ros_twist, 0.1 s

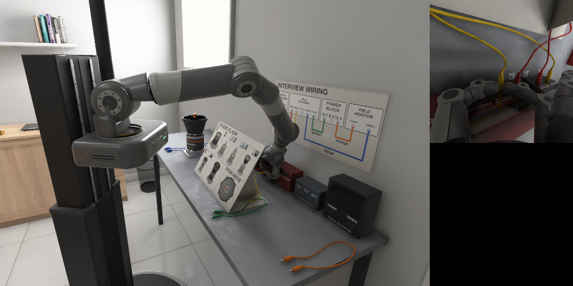R 552 448 38, -24 37 -90, -53 72 44, 8, tips 0 -17 156, 30 121 160, 0 13 159, -30 125 156. Base. Camera 463 -691 579, -14 93 -33, 99 15 1

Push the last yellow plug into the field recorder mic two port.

twist: {linear: {x: -0.025, y: -0.011, z: -0.002}, angular: {x: 0.10, y: -0.18, z: -0.14}}
gripper: {position: 0.020}
thumb: {thumb_x: 0.000, thumb_y: -0.037, thumb_z: 0.009}
index: {index_x: 0.000, index_y: 0.013, index_z: -0.021}
middle: {middle_x: 0.000, middle_y: 0.048, middle_z: 0.000}
ring: {ring_x: 0.000, ring_y: -0.024, ring_z: 0.008}
cmd_vel: {linear: {x: 0.000, y: 0.000}, angular: {z: 0.00}}
